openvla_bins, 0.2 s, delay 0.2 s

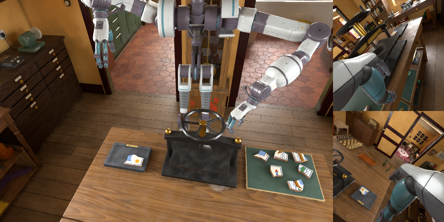R -276 -260 1089, 6 74 67, -12 67 -73, 119, tips 21 -14 152, 30 130 154, 6 130 155. L 402 90 1341, 2 77 64, 83 -37 42, 55, tips 22 -21 153, 30 -96 154, 6 -95 155. Base. Camera 1098, -6 -74 -67

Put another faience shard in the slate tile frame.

128 128 128 128 128 128 255 128 128 128 128 128 128 128 128 128 166 146 108 129 125 126 117 128 128 128 128 128 128 128 128 128 128 128 128
